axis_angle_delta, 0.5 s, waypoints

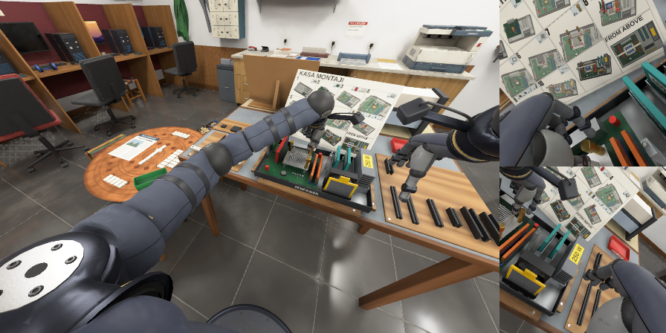R 499 -151 996, 0 0 -100, 100 0 0, 96, tips 15 -12 123, 21 106 124, 4 106 125, -13 107 122, -28 104 102. L 697 48 890, 0 0 -100, -100 -2 0, 6, tips 5 -31 125, 26 -60 126, 7 -44 71, -10 -40 63, -21 -39 58. Base. Camera 125 36 1262, 66 32 -68, 44 -90 0

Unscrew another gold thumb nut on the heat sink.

right position: 0.0 0.0 0.0; thumb: 0.0 0.0 0.0
left position: 0.0 0.0 0.0; gripper: 0.0; thumb: 1.1 -1.3 -0.1; index: -0.4 1.4 -0.3; middle: 0.0 0.0 -0.1; ring: 0.0 0.0 0.0; little: 0.0 0.0 0.0
